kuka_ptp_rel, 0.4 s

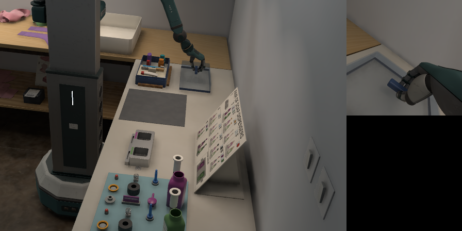R joints 79 75 80 -14 13, 205 -622 79, 14 0 -99, 1 -100 0, 11, tips 15 35 124, 22 61 125, 4 62 125. Torso joints 838. Base. Camera -1959 -566 1026, 86 2 -51, 8 -99 10

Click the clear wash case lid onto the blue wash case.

PTP_REL {A1 0.02, A2 -4.76, A3 3.51, A4 1.28, A5 -0.02}
GRIP(0.0)
